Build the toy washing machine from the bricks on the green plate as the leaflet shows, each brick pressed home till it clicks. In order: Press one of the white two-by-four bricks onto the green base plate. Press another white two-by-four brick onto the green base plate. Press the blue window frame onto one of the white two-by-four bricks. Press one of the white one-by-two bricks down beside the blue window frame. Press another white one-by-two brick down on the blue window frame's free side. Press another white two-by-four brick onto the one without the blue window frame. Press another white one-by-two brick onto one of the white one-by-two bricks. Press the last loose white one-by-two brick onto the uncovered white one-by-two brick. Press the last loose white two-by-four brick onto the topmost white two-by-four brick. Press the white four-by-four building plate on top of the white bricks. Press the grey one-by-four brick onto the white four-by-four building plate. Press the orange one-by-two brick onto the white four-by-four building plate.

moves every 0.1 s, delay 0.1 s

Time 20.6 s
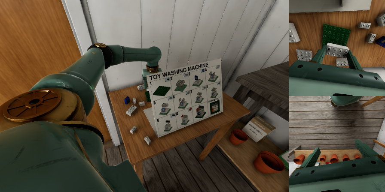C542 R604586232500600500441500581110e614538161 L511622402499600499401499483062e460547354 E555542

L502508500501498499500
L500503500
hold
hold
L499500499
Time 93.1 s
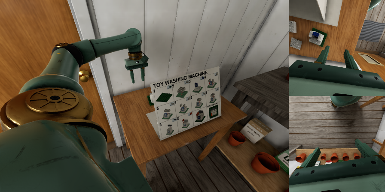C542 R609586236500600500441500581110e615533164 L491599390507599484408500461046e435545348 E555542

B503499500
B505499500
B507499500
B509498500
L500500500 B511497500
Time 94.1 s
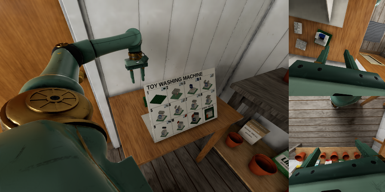C542 R609586236500600500441500581110e615533163 L491600390507599484408501461046e435545348 E555542

B522495500
B523495500
B524495500
B526494500
B527494500
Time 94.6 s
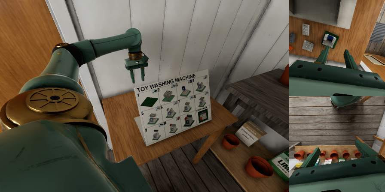C542 R609586236500600500441500581110e615533164 L491600390507599484408501461046e435545348 E555542

B528494500
B529493500
B529493500
B530494500
B530494500
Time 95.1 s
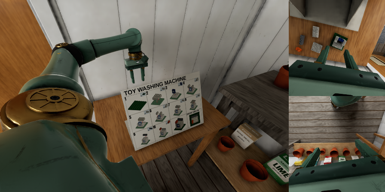C542 R609586236500600500441500581110e615533163 L491600390507599484408501461046e435545348 E555542

B531493500
B531493500
B531493500
B530493500
B530493500
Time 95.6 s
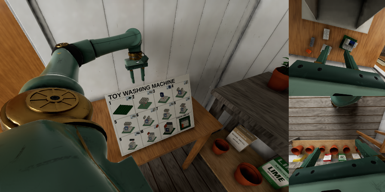C542 R609586236500600500441500581110e615533164 L491599390507599484408501461046e435545348 E555542

B530494500
B529494500
B528494500
B527494500
B526494500
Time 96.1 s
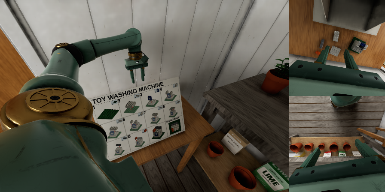C542 R609586236500600500441500581110e615533163 L491600390507599484408500461046e435545348 E555542

B525494500
B524494500
B523495500
B521496500
B520496500
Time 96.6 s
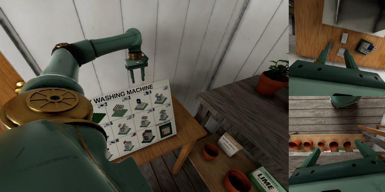C542 R609586236500600500441500581110e615533164 L491599390507599484408500461046e435545348 E555542

B518496500
B516496500
B514497500
B512497500
B511498500
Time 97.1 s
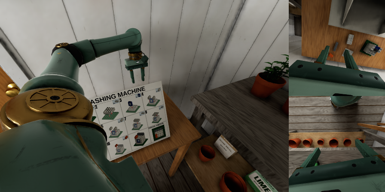C542 R609586236500600500441500581110e615533164 L491599390507599484408500461046e435545348 E555542

B509498500
B506499500
B504499500
hold
hold
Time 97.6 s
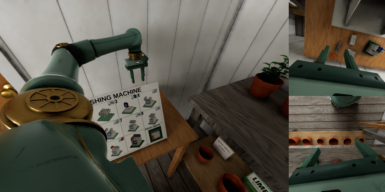C542 R609586236500600500441500581110e615533164 L491600390507599484408500461046e435545348 E555542

hold
L495491497
L491488494499500500500
L484506488498499499500
L477530484497499499500
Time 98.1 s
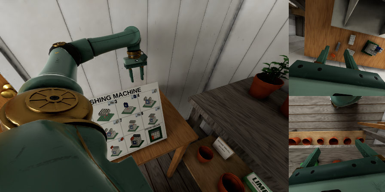C542 R609586236500600500441500581110e615533163 L490597388507598484408500461046e433544347 E555542

L473543483497499499500
L473545483498499499500
L473545483498499499500
L473544484498499499500
L476543487498500499500
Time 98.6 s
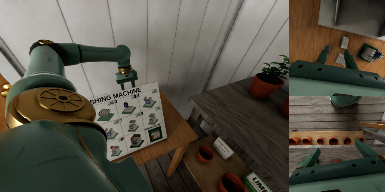C542 R609586236500600500441500581110e615533164 L477617379509598480409500459046e423541342 E555542

L481540488498500499500
L488534491498499499500
L495525493
L499514496
hold
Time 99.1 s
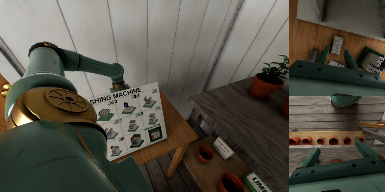C542 R609586236500600500441500581110e615533163 L469637374511597477409500458046e423543342 E555542

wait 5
L500499500
hold
hold
hold
L501504498
L501509497
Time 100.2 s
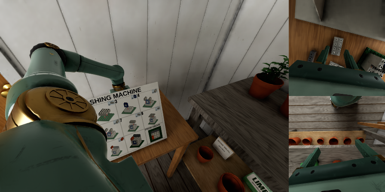C542 R609586236500600500441500581110e615533164 L469638373511597477409500458046e423543342 E555542

L501511496
L501511497
L501510497
L501508497
L501506498
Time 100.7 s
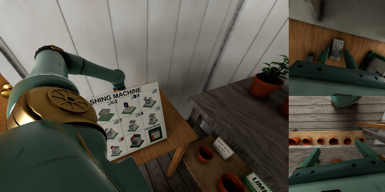C542 R609586236500600500441500581110e615533164 L470644372511597477409500458046e425545343 E555542

L500504499500500500460
L500502499500500500460
L500500499500500500460
L500500500500500500490
L500499500500500500490
L500495501500500500490
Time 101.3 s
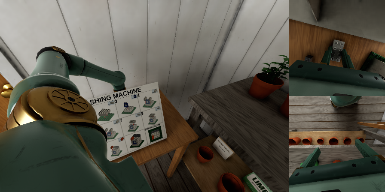C542 R609586236500600500441500581110e615533164 L470645371511597476409500458030e425546343 E555542

L499490501
L499485501
L498481502500498500500
L494473502500488500500
L489468502499477500500
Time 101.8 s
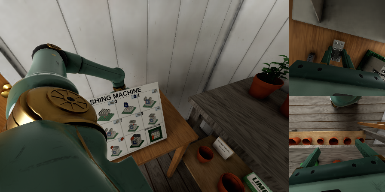C542 R609586236500600500441500581110e615533164 L469639372511597477410500457030e423543342 E555542

L477472499499469499500e475474480
L465480495500466499500e473474476
L459485494500465499500
L457487494499465500500
L457487495499465500500
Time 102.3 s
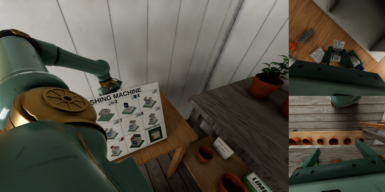C542 R609586236500600500441500581110e615533164 L456627371522597486445501417030e412530331 E555542

L457487496500466500500
L458490496500468500500
L462495496500471500500
L473504498500477500500
L484510499500483500500
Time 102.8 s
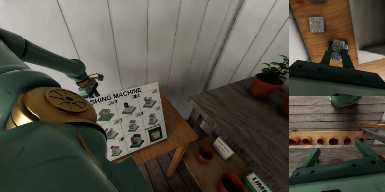C542 R609586236500600500441500581110e615533164 L435622368526597500502500400030e405518319 E555542

L493510500500490500500
L498507500500494500500
hold
hold
hold
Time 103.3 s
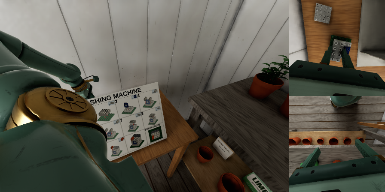C542 R609586236500600500441500581110e615533164 L430626368526597505520500402030e405519318 E555542

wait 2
L500503500499499501500
L500506501
L501511501
L500514500
L500512499
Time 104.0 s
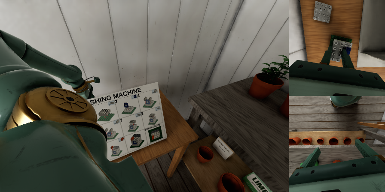C542 R609586236500600500441500581110e615533164 L431628368525597504521499402030e405520320 E555542

L500508498
L500505498
L500504499
L500506500
L500509500
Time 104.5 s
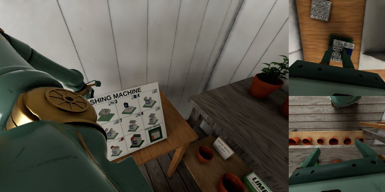C542 R609586236500600500441500581110e615533164 L431633368525597505521499402030e406523322 E555542

L500512500
L500514500
L499512500
hold
hold
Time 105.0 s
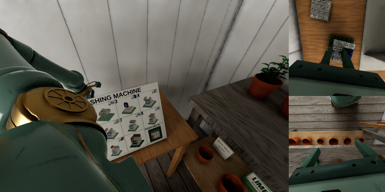C542 R609586236500600501441500581110e615533165 L430634369525597505521500402030e406524324 E555542

L500507500499500501509
L500502500
L500499500499500500509
L500498500500499500515e497501496
L499498499500499500508e497502497
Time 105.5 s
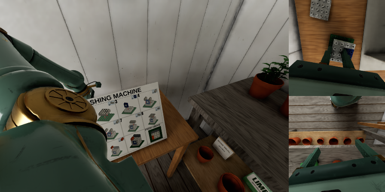C542 R609586236500600500441500581110e615533163 L431634368525597504521499402031e406523323 E555542

L499499499500500500497e499500499
hold
L500499500
L501495500501500500497
L501491500
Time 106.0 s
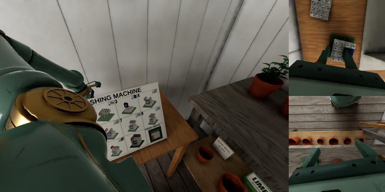C542 R609586236500600500441500581110e615533163 L431634368525597504522499402043e406524322 E555542

L500488500
L500484500500503500500
L501476501500513501500
L504471503500524503538
L512478510500531505500
